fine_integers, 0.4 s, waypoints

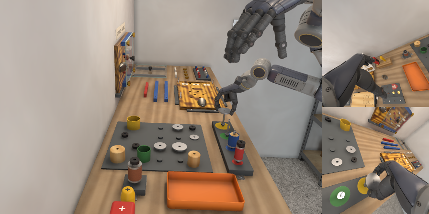R 279 -384 97, 4 2 -100, 48 -88 0, 50, tips 15 13 124, 24 78 126, 7 79 125, -10 41 58, -22 41 53. L 506 106 461, 0 0 -100, -100 0 0, 96, tips 15 12 123, 21 -106 124, 4 -106 125, -13 -107 122, -28 -104 102. Base. Camera 821 569 574, -24 -88 -41, -97 24 4
27878,-38440,9684,-30306,-7822,-716,5009,1545,1324,12432,2389,7791,12562,651,7874,12514,-1038,4145,5823,-2172,4094,5316,50616,10571,46093,-22216,22210,50,9600,1510,1201,12308,2107,-10567,12423,400,-10620,12530,-1251,-10690,12154,-2811,-10438,10221,0,0,0

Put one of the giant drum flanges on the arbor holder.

27766,-38421,5164,-30308,-7806,-573,3582,1518,1943,12459,2353,7468,12537,651,7549,12439,-963,4096,5835,-2108,4007,5410,50635,10544,46086,-22204,22203,48,9600,1510,1201,12308,2106,-10566,12423,400,-10620,12530,-1251,-10690,12154,-2811,-10438,10221,-25,-13,-1
